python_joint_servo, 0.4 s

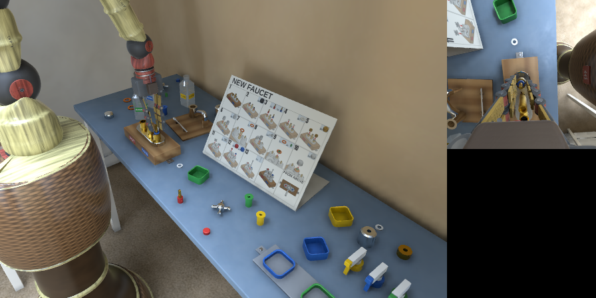R joints -3 1 41 115 -19 25 115, 416 -14 119, -1 -14 -99, -100 9 0, 23. Torso joints 284. Base. Camera -113 -1007 809, 52 62 -59, 76 -65 0
arm.servo_j([-0.060, 0.010, 0.717, 2.006, -0.326, 0.440, 2.016])
arm.gripper.move(0.023)
torso.move(0.284)
base.move(0.000, 0.000, 0.000)

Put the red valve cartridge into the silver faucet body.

arm.servo_j([0.167, -0.068, 0.654, 2.093, -0.226, 0.457, 1.709])
arm.gripper.move(0.039)
